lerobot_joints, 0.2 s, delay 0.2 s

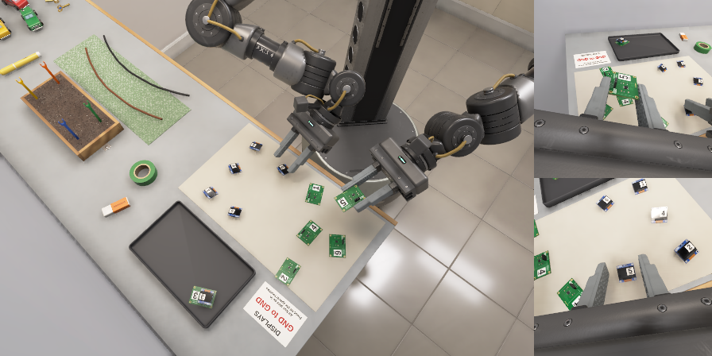R joints 33 49 -75 117 6 -109 -66, 453 -391 865, 42 -64 -64, -84 -54 0, 42. L joints 51 -9 -71 60 -16 -12 -142, 591 -272 951, 39 -85 -35, -92 -37 -12, 34. Torso joints 807. Camera 845 -426 1556, -45 -2 -89, 5 100 -4
{"right_j1.pos": 32.5, "right_j2.pos": 48.6, "right_j3.pos": -74.8, "right_j4.pos": 117.0, "right_j5.pos": 6.0, "right_j6.pos": -108.7, "right_j7.pos": -65.7, "right_grip.pos": 38, "left_j1.pos": 50.8, "left_j2.pos": -8.7, "left_j3.pos": -71.2, "left_j4.pos": 60.1, "left_j5.pos": -16.0, "left_j6.pos": -12.0, "left_j7.pos": -141.7, "left_grip.pos": 31, "t1.pos": 806.6}

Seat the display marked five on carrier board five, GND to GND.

{"right_j1.pos": 32.4, "right_j2.pos": 48.7, "right_j3.pos": -74.9, "right_j4.pos": 116.4, "right_j5.pos": 5.9, "right_j6.pos": -108.0, "right_j7.pos": -65.3, "right_grip.pos": 38, "left_j1.pos": 50.8, "left_j2.pos": -8.7, "left_j3.pos": -71.2, "left_j4.pos": 60.1, "left_j5.pos": -16.0, "left_j6.pos": -12.0, "left_j7.pos": -141.7, "left_grip.pos": 22, "t1.pos": 806.6}
